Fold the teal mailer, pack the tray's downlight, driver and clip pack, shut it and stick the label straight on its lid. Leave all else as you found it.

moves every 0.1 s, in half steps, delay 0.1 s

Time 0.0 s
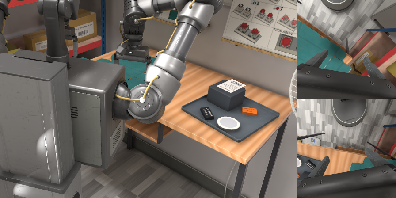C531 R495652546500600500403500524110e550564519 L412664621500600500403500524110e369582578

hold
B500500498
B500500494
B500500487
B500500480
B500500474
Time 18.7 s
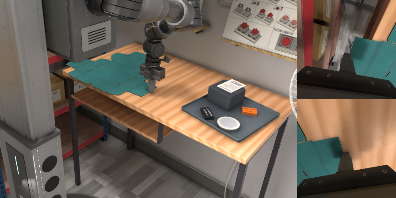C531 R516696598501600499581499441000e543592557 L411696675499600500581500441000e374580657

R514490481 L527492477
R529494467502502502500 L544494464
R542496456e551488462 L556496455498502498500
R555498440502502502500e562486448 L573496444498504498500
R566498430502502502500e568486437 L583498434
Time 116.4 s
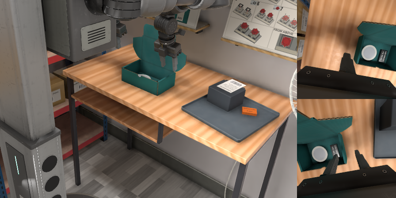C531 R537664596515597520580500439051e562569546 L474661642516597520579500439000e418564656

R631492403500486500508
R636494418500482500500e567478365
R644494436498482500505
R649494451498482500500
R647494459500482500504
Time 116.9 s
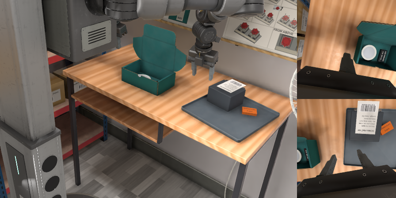C531 R572662576512597520586500450064e581564514 L474661642516597520579500439000e418564656

R640494464500482500500
R634494467500482500505
R625494471500482500500
R614498473500480498504
R599508476500480498500
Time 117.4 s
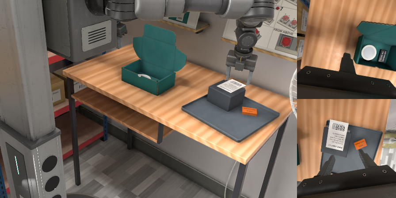C531 R606661567508597522593501464077e584563500 L474661642516597520579500439000e418564656

R582522478500482498505
R551532488500484498500
R524538495500486498500
R506530499502490500500
R500518500500494500500
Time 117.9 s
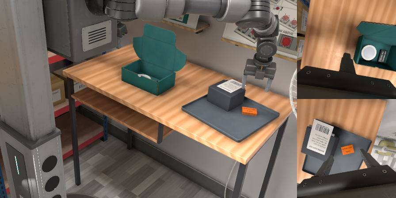C531 R621667563505597523598500478082e583568504 L475661642516597520579500439000e418564656

hold
hold
R500500500
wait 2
R498534498
R496570497
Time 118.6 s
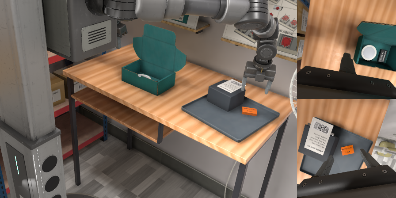C531 R621669564505597523598500479082e583570505 L474661642516597520579500439000e418564656

R496592497
R500590500
R500578500
R498562500502500498496
R498538500
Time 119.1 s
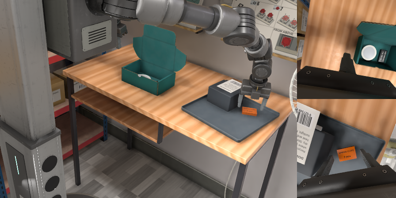C531 R620690563504597523598500480082e578585512 L475661642516597520579500439000e418564656

R500520500
R502506500500500500496
hold
R500498502500500500496
R498498500
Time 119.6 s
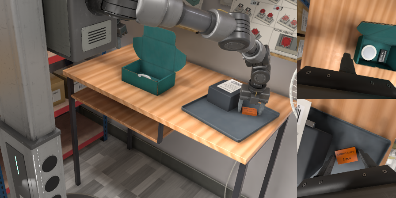C531 R620694563505597524598500480070e576590514 L474661642516597520579500439000e418564656

R498498500500500500496
hold
R500500500500500500496
hold
R500500500500500500496
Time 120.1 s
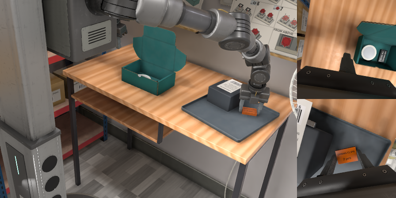C531 R620694563505597524598500480062e576590514 L474661642516597520579500439000e418564656

hold
R500490500500500500496
R500446500
R500396500e537404459
R494364499e539388449
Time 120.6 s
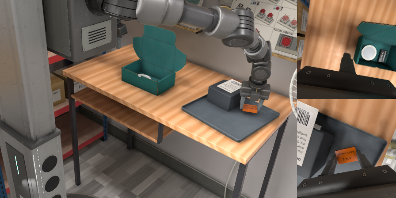C531 R620687564505597524598500479059e578586512 L475661642516597520579500439000e418564656

R479364502e528394453
R436400515500504502506
R392440528498510502500
R362476535498514502500
R353490539498516500500
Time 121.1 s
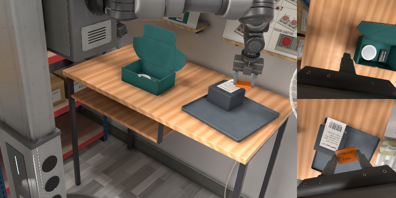C531 R606663567506597523597500475059e584564501 L474661642516597520579500439000e418564656

R347498538500516500500
R349500538500516502500e489500551
R351500540500518502500
R356500545500518502500
R363500559500518500500
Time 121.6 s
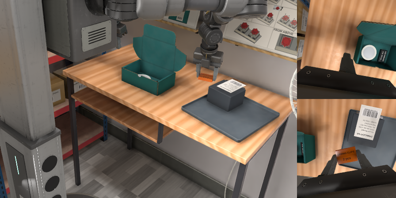C531 R568662577509597522592500461059e582564510 L474661642516597520579500439000e418564656

R375502570500518500500
R383502580500518500500
R391504583500518500500e424512621
R395502582500518500500e417506613
R400502579500516500500
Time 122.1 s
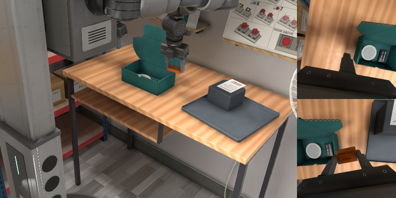C531 R538663595513597520585500447059e568568539 L474661642516597520579500439000e418564656

R404502576500514500500
R412502571502512500500
R417502566
R424502560
R436500550500500500500
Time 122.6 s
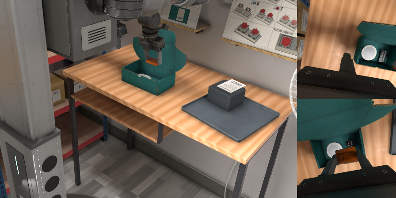C531 R515664614514597519579500439059e546571560 L474661642516597520579500439000e418564656

R448500542
R466500528
R481500514
hold
hold
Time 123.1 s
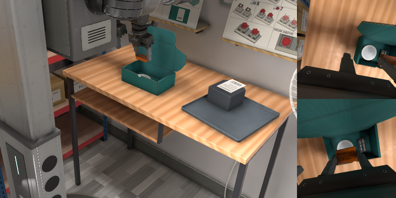C531 R505664621515597519579500439059e533572568 L474661642516597520579500439000e418564656

hold
R500500500
hold
R502522502
R505560505
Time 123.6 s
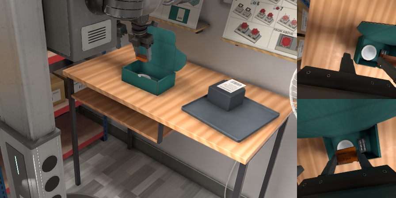C531 R505664622514597519579500439059e533572568 L474661642516597520579500439000e418564656

R505592505
R504602503
R500592502
R498572500
R500546498502500498514
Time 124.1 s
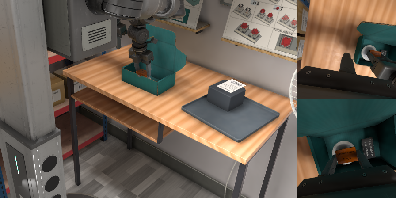C531 R506686623514597519579500439059e528586567 L474661642516597520579500439000e418564656

R500520498
R500504500500500500500
hold
hold
hold
hold
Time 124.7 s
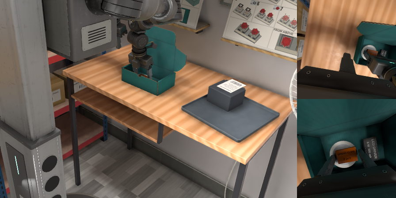C531 R506690622515597519579500439073e526590567 L474661642516597520579500439000e418564656

hold
R500462500e513468505
R500424500e525442507
R500404498
R502412492 L500494500500500500510
R514420481 L506468501500500500507
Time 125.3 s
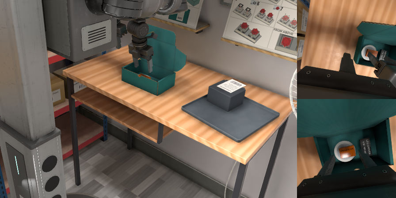C531 R506676622515597519579500439073e530581568 L474661642516597520579500439000e418564656

R529428469 L514438501500502500506
R550444455 L520418502502510502500e513434495
R562464446500496500497 L522414503500522508503
R570476441496476501500 L522414503501542513500
R570480441494452501500 L524414503501558516504
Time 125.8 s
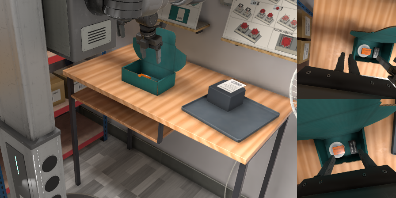C531 R516662612514597520581500441073e544570562 L478644643515597519572502431013e419553655

R571480443492434500493e584460430 L536420501500566518500
R568480447494426501487 L549430500498568518505
R572474460496422501500 L564448497498570518500
R570468478498422502492 L575464495497570516504
R562466507500424502500 L579478494497568514500e577476455
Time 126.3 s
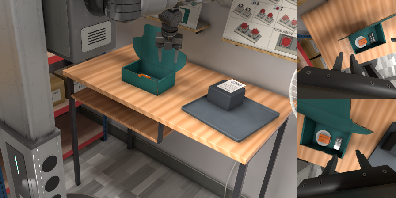C531 R534656600502598520600498497050e564562544 L490627643509599511521509403026e427538650

R553464531502422500493 L576482498496570511505e580478449
R542464545504422501500 L570486498496570511500
R534468544506424501493 L560492498494570509504
R527472538508430500500 L548498496494564507500
R522478529510438500500 L535504497494558507500
